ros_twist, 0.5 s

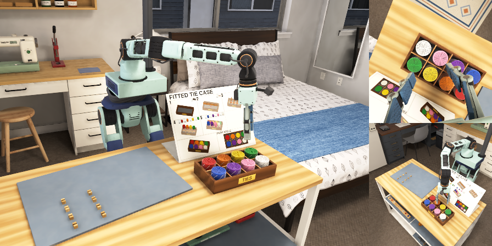R 701 212 969, 11 9 -99, 66 -75 1, 76. Base. Camera 1470 -558 1474, -77 48 -42, 51 86 4

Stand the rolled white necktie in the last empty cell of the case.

twist: {linear: {x: -0.023, y: -0.028, z: 0.030}, angular: {x: -0.05, y: 0.07, z: 0.00}}
gripper: {position: 0.076}
cmd_vel: {linear: {x: 0.000, y: 0.000}, angular: {z: 0.000}}
